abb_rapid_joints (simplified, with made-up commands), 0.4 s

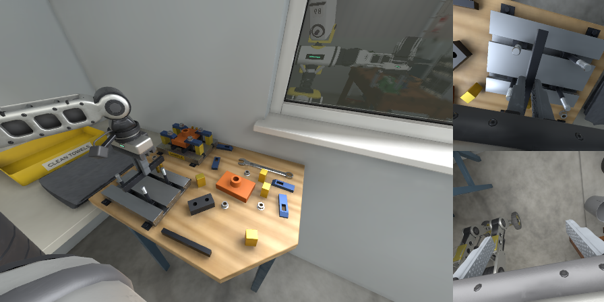R joints 116 101 -94 125 -81 111 -150, 269 -419 206, 0 0 -100, -7 -100 0, 110. L joints 82 95 -81 121 91 -91 -154, 310 413 124, 0 0 -100, -1 100 0, 11. Torso joints 431. Base. Camera 118 37 457, 71 34 -61, 43 -90 0
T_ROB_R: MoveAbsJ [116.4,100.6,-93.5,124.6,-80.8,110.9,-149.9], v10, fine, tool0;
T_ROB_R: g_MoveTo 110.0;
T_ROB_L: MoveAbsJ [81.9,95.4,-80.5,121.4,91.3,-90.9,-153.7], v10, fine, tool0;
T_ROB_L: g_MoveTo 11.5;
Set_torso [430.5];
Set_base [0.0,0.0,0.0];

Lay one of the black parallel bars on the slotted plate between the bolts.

T_ROB_R: MoveAbsJ [116.4,100.6,-93.6,124.5,-80.8,110.9,-149.9], v10, fine, tool0;
T_ROB_L: MoveAbsJ [77.7,95.1,-84.0,121.2,87.6,-84.2,-153.4], v100, fine, tool0;
T_ROB_L: g_MoveTo 0.0;
Set_base [-0.2,0.0,0.0];
